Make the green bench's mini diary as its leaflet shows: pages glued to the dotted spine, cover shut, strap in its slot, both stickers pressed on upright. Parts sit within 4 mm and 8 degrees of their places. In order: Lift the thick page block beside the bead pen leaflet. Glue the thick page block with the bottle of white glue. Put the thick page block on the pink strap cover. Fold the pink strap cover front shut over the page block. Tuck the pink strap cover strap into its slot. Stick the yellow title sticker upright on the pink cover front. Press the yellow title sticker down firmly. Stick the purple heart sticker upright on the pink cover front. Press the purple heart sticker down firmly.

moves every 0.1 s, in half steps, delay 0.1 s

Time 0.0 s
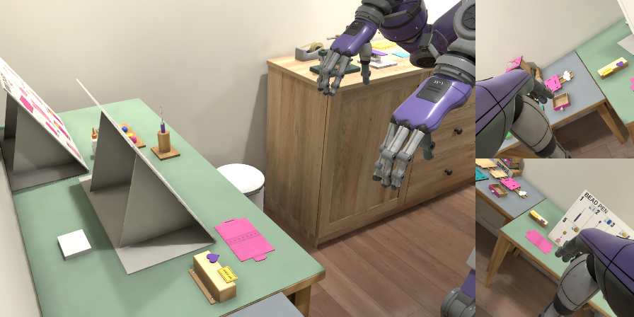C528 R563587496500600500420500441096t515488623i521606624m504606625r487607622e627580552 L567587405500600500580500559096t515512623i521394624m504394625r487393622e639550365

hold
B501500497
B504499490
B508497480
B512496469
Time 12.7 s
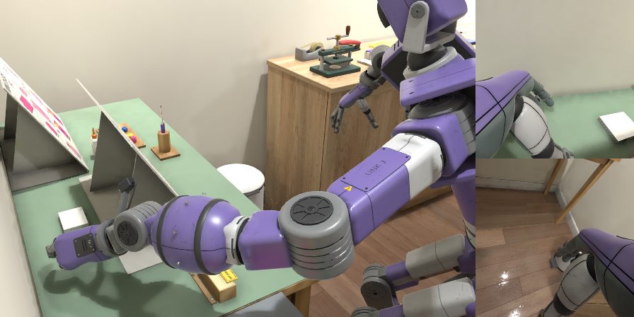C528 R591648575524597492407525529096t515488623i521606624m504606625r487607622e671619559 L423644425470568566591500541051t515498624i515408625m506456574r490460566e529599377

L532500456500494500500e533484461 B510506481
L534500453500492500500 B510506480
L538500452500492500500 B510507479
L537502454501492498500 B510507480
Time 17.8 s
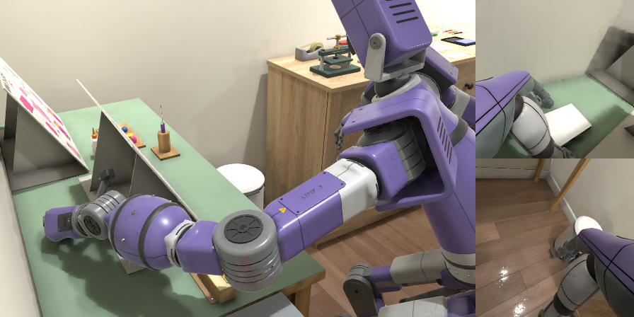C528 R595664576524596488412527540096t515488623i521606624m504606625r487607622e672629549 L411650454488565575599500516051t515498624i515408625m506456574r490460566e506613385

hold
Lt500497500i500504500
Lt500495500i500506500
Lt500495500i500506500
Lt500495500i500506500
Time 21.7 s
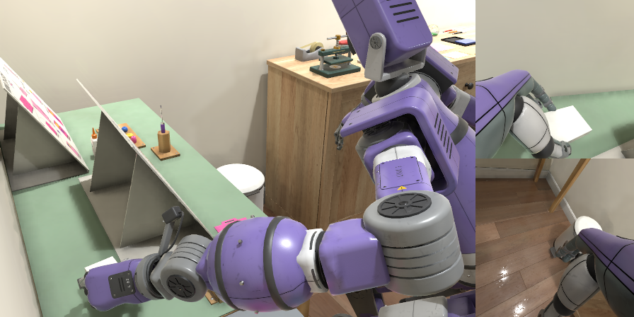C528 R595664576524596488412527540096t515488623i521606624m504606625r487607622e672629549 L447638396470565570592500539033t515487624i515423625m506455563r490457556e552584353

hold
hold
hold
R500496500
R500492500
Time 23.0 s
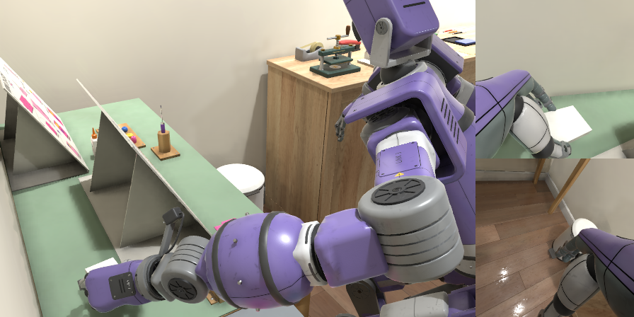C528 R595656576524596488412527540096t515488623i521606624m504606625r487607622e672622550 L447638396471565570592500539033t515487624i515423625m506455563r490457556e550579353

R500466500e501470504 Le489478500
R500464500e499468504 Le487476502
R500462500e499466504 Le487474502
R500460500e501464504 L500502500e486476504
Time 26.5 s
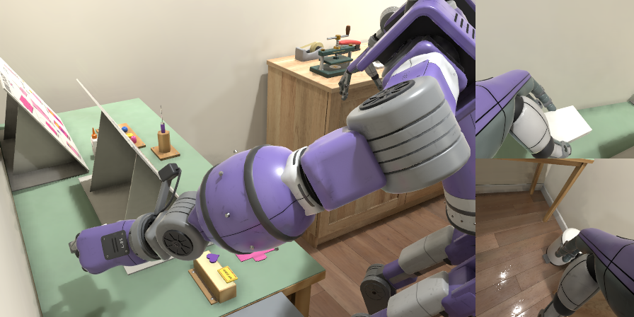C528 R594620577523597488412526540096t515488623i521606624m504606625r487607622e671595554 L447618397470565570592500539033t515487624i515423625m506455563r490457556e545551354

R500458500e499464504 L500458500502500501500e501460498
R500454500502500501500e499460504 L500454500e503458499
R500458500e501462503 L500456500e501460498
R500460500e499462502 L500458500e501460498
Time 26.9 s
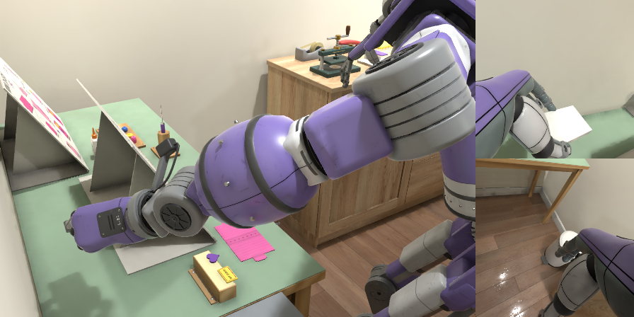C528 R594610577522597489412525540096t515488623i521606624m504606625r487607622e671586555 L447608397470564571592500539033t515487624i515423625m506455563r490457556e545542354

R500460500e499460504 L500458500e501460498
R500458500e501460504 L500458500e501460498
R502464501e501464504 L502468501e500464500
R502472501499500497500e499468502 L501474498498500499500e500472500
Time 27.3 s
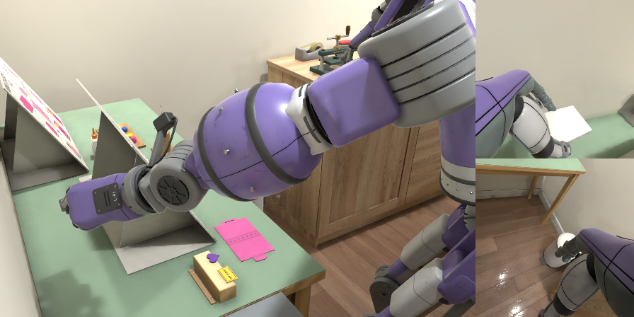C528 R594602577522597489412525540096t515488623i521606624m504606625r487607622e671578556 L447599397470564571592500539033t515487624i515423625m506455563r490457556e546533354

R503484499e501472498 L501488498499500497500t503479496e500486500
R501496498e499482496 L501502498e499498497
Re499498496 Le498502499
R500500500500500500500
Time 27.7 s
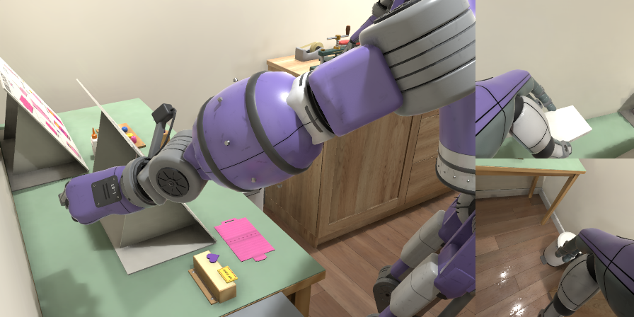C528 R595599576524596488412527540096t515488623i521606624m504606625r487607622e672572555 L447598397471565570592499539032t516486624i515423625m506455563r490457556e545530353

hold
hold
Re500500500 L518506504503498503500e497478503
L537520509506496506500
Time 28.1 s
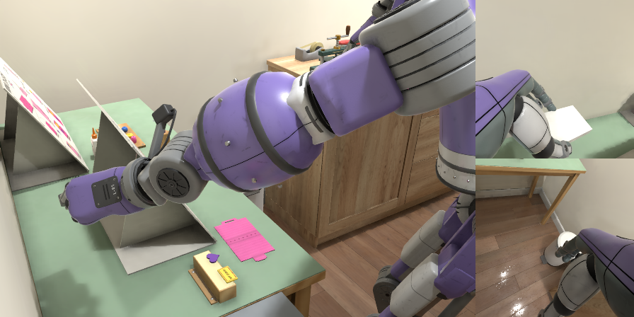C528 R595599577524596488412527540096t515488623i521606624m504606625r487607622e672572556 L448597397470564570592500539032t516486624i515423625m506455563r490457556e545530353

L561536513509494512500
L577542516514492515500
L586548520516490514500
L585548524516490514500
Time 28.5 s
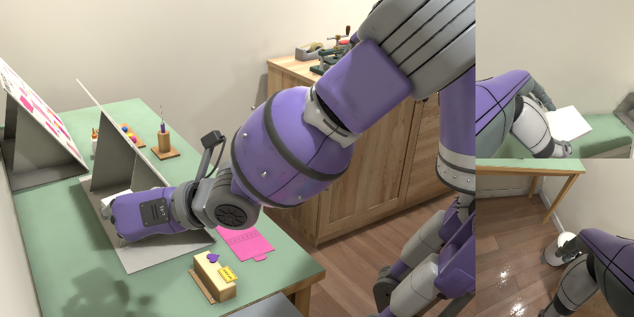C528 R595599577524596488412527540096t515488623i521606624m504606625r487607622e671572556 L462606399461556573590504544032t516486624i515423625m506455563r490457556e545526354

L585550530516490516500
L585550536516490516500t500480497
L584550544516490514500
L578548551515490512500
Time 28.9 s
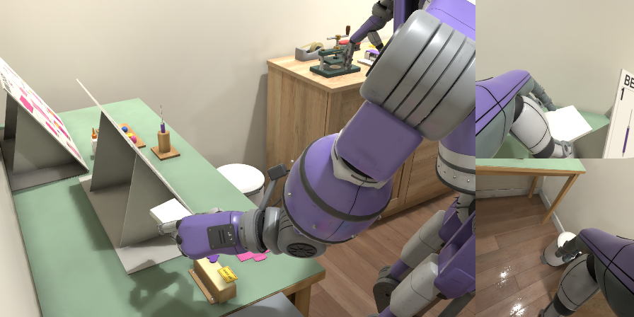C528 R595599577524596488412527540096t515488623i521606624m504606625r487607622e671572556 L480616406449542575585509552032t516486624i515423625m506455563r490457556e547536353

L572546561516490510500
L566544570514488509500
L558540578513488507500
L545534584511490504500
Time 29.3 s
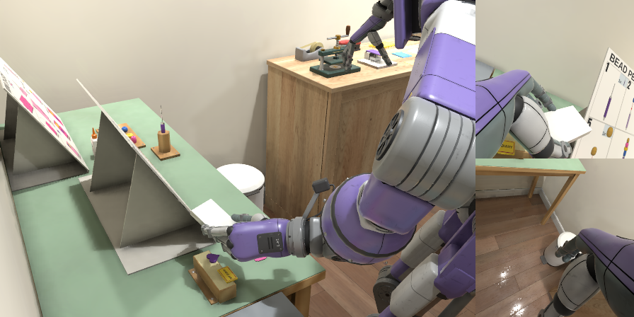C528 R595599577524596488412527540096t515488623i521606624m504606625r487607622e671572556 L497627422439529574578508561032t515486624i515423625m506455563r490457556e554562356

L533528592508488501500
L522524599505488498500
L513520602505488493500e516586563
L504518603501488490500e508580573
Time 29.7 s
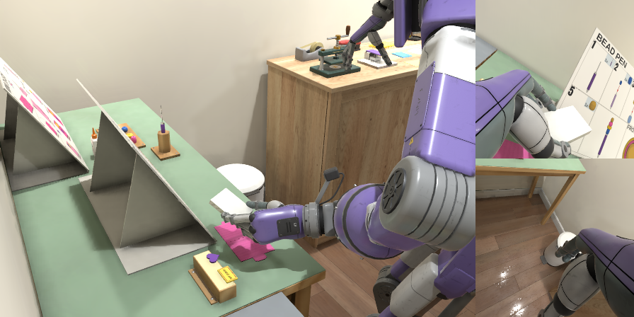C528 R595599577524596488412527540096t515488623i521606624m504606625r487607622e671572556 L502632443433527569572504569032t515486624i515423625m506455563r490457556e560583368

L492514601498486489500e504574580
L486512601496486486500e500568589
L477510600493486483500e495560598
L469510595490486480500e489548602
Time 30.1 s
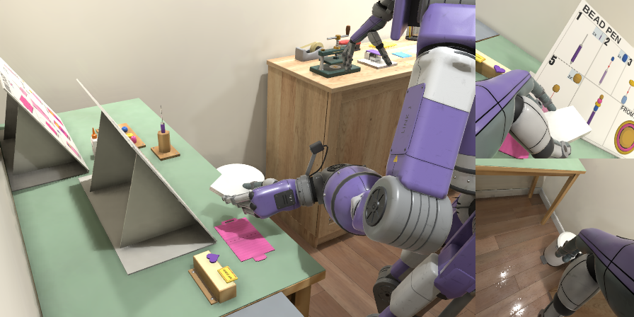C528 R595599577524596488412527540096t515488623i521606624m504606625r487607622e671573556 L500635463429534562565499576032t515486624i515423625m506455563r490457556e560595382

L462514590487484476500e482540612
L456518584483482475500e477528619
L453524573483482475500t503479497e475516614
L457530555483484475500
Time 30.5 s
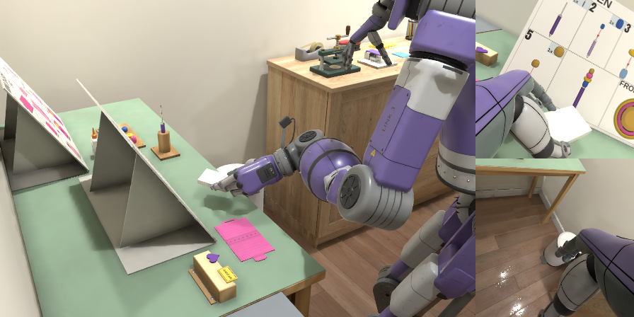C528 R595599577524596488412527540096t515488623i521606624m504606625r487607622e671572556 L491639482429552548555497584032t515486624i515423625m506455563r490457556e557604407

L472536531487490483500
L487536512494496492500
L497528501
L500520500
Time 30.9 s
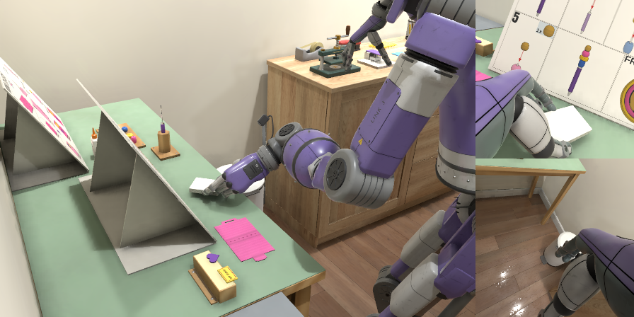C528 R595599577524596488412527540096t515488623i521606624m504606625r487607622e671572556 L486648488433563539549498587032t516486624i515423625m506455563r490457556e554605423

L502510501
L500504500
hold
hold
Lt501484498i502516498
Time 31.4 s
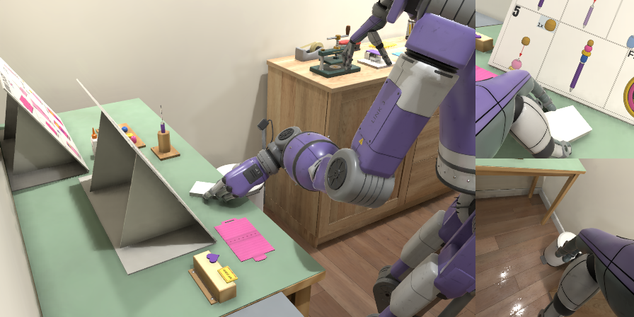C528 R595599577524596488412527540096t515488623i521606624m504606625r487607622e671572556 L486650488433563539549498587032t516486624i515423625m506455563r490457556e555605423

Lt500495500i500505500
Lt500501500i500499500
Lt500501500
Lt500502500i500499500
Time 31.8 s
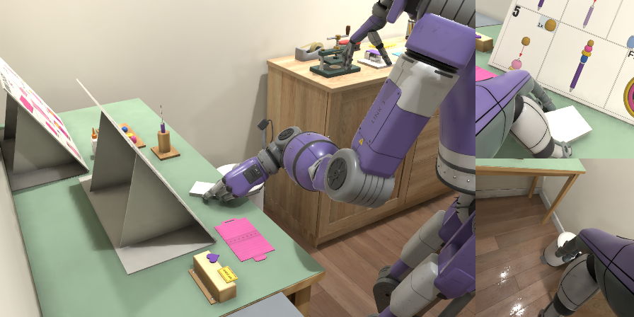C528 R595599577524596488412527540096t515488623i521606624m504606625r487607622e671572556 L486650488433563539549498587035t515488624i515421625m506455563r490457556e555605423

Lt500502500i500498500
Lt500505500i500494500m500500502r500501502
Lt500509500i500489500m500501506r500501505
Li500490500m500500506r500501505
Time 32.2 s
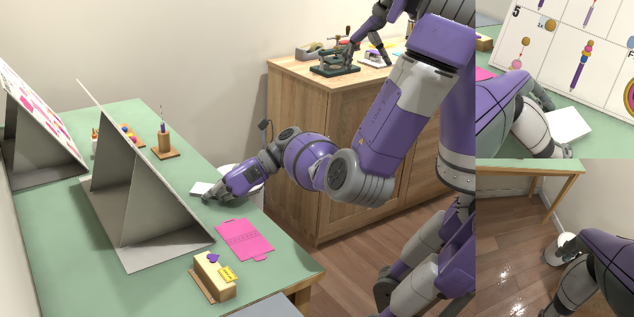C528 R595599577524596488412527540096t515488623i521606624m504606625r487607622e671572556 L486650488433563539549498587041t515492624i515417625m506455564r490457557e555605423

Lm500500506r500501505
Lm500500505r500501505
Lm500501504r500501504
L502498501m500501503r500501503
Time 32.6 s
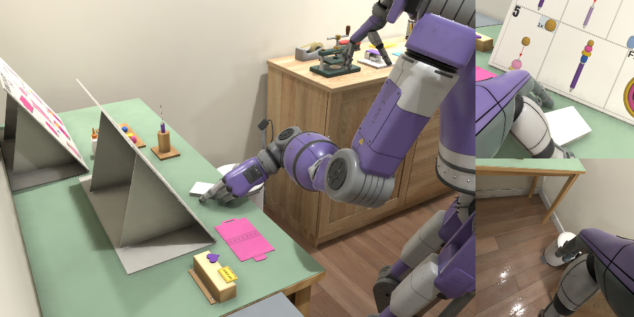C528 R595599577524596488412527540096t515488623i521606624m504606625r487607622e671572556 L486650488433563539549498587051t515498624i515409625m506456572r490459564e555605423

L505484498
L511466493m500500501
L515448493e495498477
L517432493e497498480
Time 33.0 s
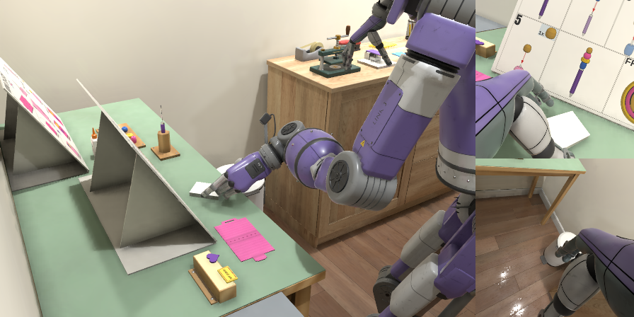C528 R595599577524596488412527540096t515488623i521606624m504606625r487607622e671572556 L488644487433563539549498587051t515498624i515408625m506457574r490460566e555605421

L518418498e517506493
L518404502e535512508
L519400507e523508519
L516402508e501500522
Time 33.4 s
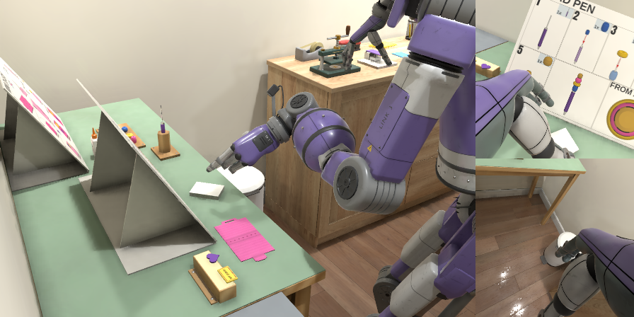C528 R595599577524596488412527540096t515488623i521606624m504606625r487607622e671572556 L492625486433563539549498587051t515498624i515408625m506457574r490460566e558606419

L512422508e490498522
L508450507e490498518
L505476504
hold
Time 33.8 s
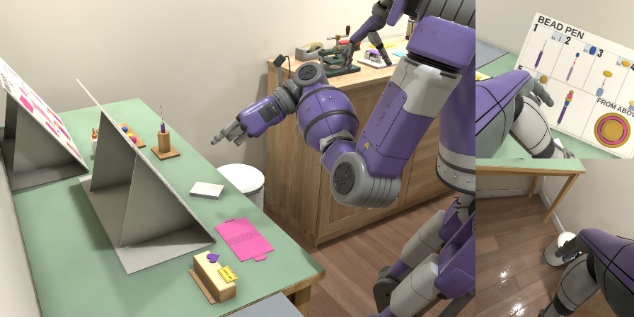C528 R595599577524596488412527540096t515488623i521606624m504606625r487607622e671573556 L494611488433563539549498587051t515498624i515408625m506457574r490460566e557606423

hold
hold
L500500500 B500499501
B501497504
B501495509
